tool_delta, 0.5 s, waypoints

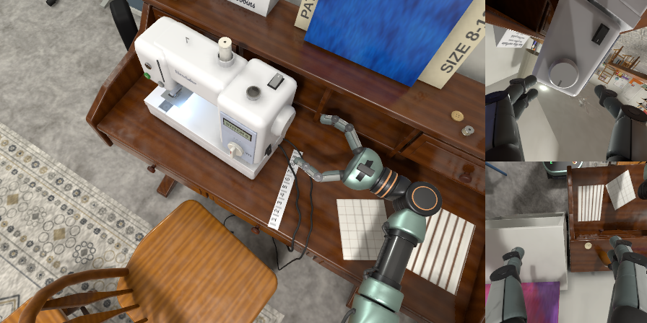R 687 367 115, 0 100 0, -86 0 51, 126, tips 0 -75 146, 12 74 147, -12 74 147. L 166 601 312, -82 0 57, -51 42 -75, 89, tips 0 53 146, 12 -52 147, -12 -52 147. Camera 822, 2 92 40, 100 -2 0

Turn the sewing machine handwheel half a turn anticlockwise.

R500500500500500500500 L498496531500500500490t500494500i500504500m500504500
